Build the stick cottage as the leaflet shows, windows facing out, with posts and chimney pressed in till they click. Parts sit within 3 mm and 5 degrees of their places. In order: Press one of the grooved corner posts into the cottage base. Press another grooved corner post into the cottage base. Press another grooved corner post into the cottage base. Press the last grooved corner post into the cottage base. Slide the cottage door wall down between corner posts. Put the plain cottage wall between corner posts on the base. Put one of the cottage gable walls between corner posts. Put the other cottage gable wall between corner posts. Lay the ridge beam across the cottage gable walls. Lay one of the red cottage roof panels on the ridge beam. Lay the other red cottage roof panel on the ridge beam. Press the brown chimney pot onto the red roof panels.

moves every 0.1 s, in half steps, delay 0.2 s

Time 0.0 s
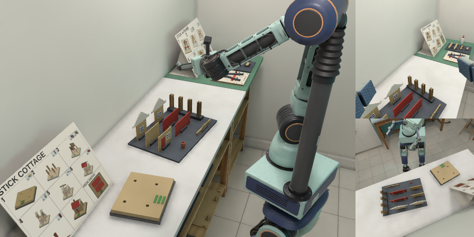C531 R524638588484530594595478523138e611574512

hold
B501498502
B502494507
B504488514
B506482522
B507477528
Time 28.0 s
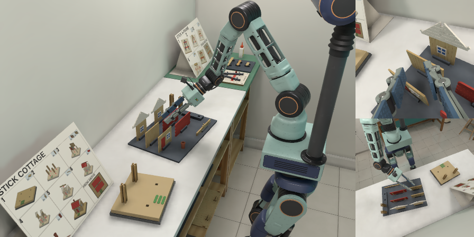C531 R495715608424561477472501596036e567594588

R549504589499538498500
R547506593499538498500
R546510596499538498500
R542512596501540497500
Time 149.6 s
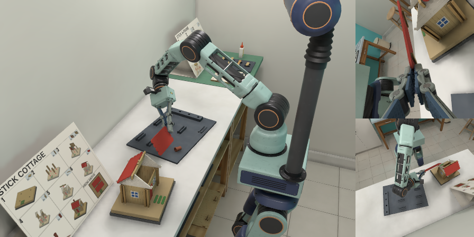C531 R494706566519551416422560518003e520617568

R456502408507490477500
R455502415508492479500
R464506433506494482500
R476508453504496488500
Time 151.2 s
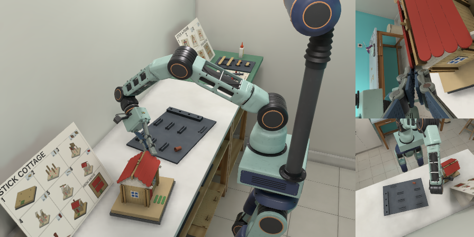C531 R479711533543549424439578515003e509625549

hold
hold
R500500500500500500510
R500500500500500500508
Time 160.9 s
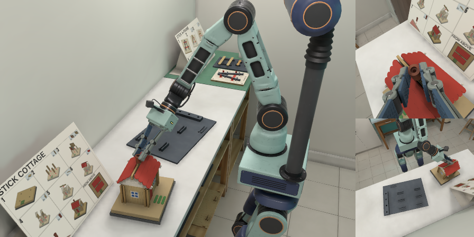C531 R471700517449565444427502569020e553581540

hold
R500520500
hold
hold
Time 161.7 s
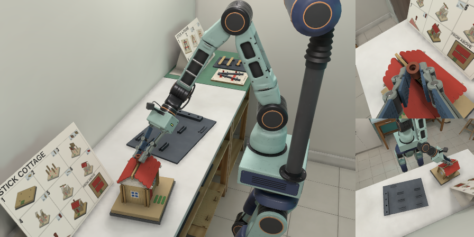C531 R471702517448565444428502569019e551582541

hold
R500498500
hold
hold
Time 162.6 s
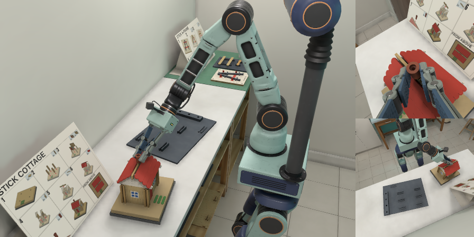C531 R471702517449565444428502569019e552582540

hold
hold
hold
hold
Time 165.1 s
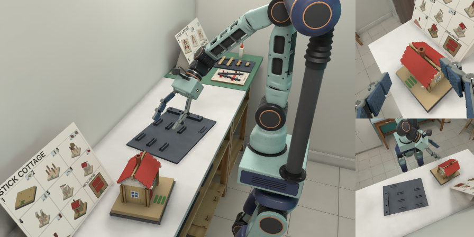C531 R494675533449566444428502569090e588574535

hold
hold
hold
hold
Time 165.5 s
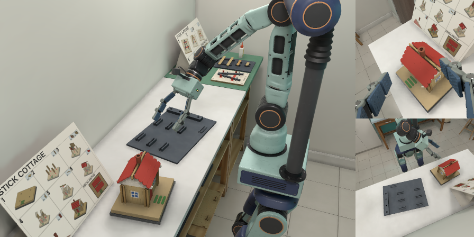C531 R494675533449565444428502569090e588574535

done
